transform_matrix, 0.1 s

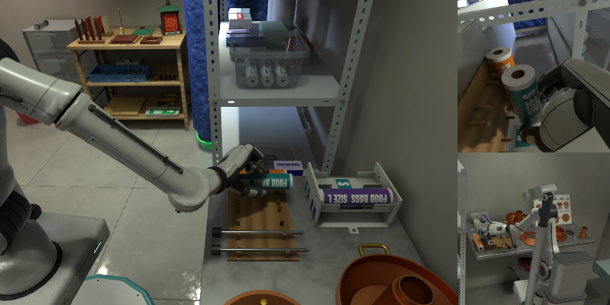R 635 297 76, 71 29 -64, -12 95 30, 41, tips 22 36 176, 34 98 178, 9 99 177, -14 59 81, -31 59 73. Base. Camera 640 -356 653, -12 80 -59, 99 14 -1
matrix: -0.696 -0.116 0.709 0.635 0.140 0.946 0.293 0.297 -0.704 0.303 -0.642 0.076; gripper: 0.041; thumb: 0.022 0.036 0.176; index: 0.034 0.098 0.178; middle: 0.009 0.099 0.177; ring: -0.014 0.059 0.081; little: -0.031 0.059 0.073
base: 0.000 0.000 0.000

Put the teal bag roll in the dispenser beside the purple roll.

matrix: -0.697 -0.116 0.708 0.637 0.140 0.946 0.293 0.298 -0.704 0.303 -0.643 0.124; gripper: 0.027; thumb: 0.023 0.053 0.172; index: 0.033 0.089 0.176; middle: 0.009 0.091 0.175; ring: -0.014 0.061 0.080; little: -0.031 0.060 0.072
